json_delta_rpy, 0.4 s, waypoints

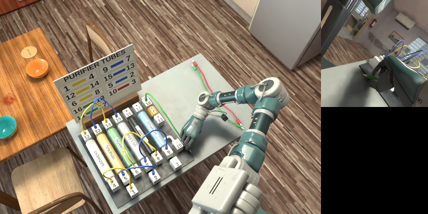R 285 -328 831, 6 46 -89, -3 89 46, 10, tips 15 29 125, 15 65 125, 6 44 74, -10 41 66, -21 39 60. Base. Camera 131 190 2092, 25 -43 -87, -87 -49 -1

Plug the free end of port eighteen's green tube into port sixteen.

{"arm": {"position": {"x": 2.5, "y": 3.7, "z": -8.0}, "rotation": {"roll": 0.0, "pitch": -0.1, "yaw": 0.0}, "thumb": {"thumb_x": -0.2, "thumb_y": -0.2, "thumb_z": 0.0}, "index": {"index_x": 0.0, "index_y": 0.6, "index_z": -0.1}, "middle": {"middle_x": -0.1, "middle_y": 0.0, "middle_z": -0.5}, "ring": {"ring_x": 0.0, "ring_y": 0.1, "ring_z": 0.0}, "little": {"little_x": 0.2, "little_y": -0.1, "little_z": 0.0}}, "base": {"forward": 0.2, "left": 0.2, "turn_left": 0.1}}
